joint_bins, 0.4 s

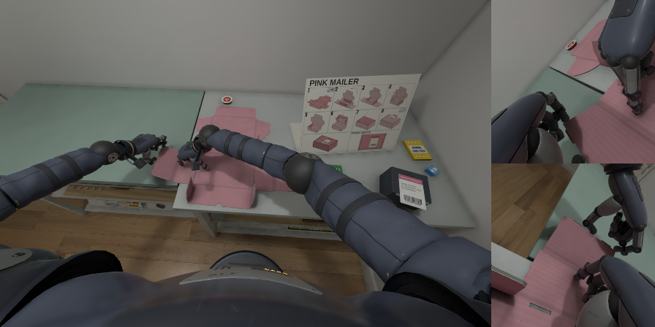R joints 56 -16 -83 43 72 -44 -28, 493 242 817, 0 -1 -100, 17 99 -1, 68, tips 15 -13 123, 16 96 126, 6 44 74, -10 40 66, -21 39 59. L joints 28 69 -57 92 65 -18 3, 531 380 838, 17 -4 -98, -91 36 -18, 30, tips 16 -16 107, 16 -79 107, 6 -44 74, -10 -40 66, -21 -39 59. Torso joints 761. Base. Head 4 58. Camera 116 4 1458, 53 3 -85, 6 -100 0

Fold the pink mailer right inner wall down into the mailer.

128 127 128 126 129 128 127 173 128 128 128 127 129 128 128 128 128 128 128 128 128 128 128 118 115 151 163 24 60 182 80 128 128 128 128 128 128 128 128 128 128 128 128 128 128 128 128 128 128 128 128 128
